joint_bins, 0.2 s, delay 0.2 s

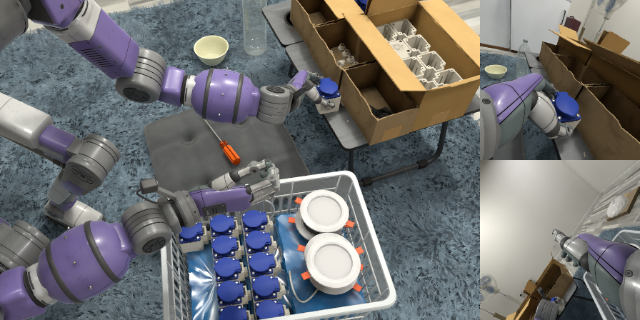R joints 63 12 -54 97 -159 6 -92, 529 197 508, -4 100 0, 100 4 0, 0, tips 65 96 79, 23 80 105, 5 84 111, -13 78 106. L joints 55 18 14 69 -46 -59 148, 557 575 311, 64 46 -62, 59 -81 0, 64, tips 16 -12 125, 20 -87 128, 4 -94 125, -13 -89 121. Torso joints 21. Camera 751 -225 1166, -29 50 -82, 89 44 -4

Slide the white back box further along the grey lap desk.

128 128 128 128 128 128 128 0 128 128 128 128 128 128 128 128 128 128 128 128 111 137 135 141 145 142 115 131 128 128 128 128 128 128 128 128 128 128 128 128 128
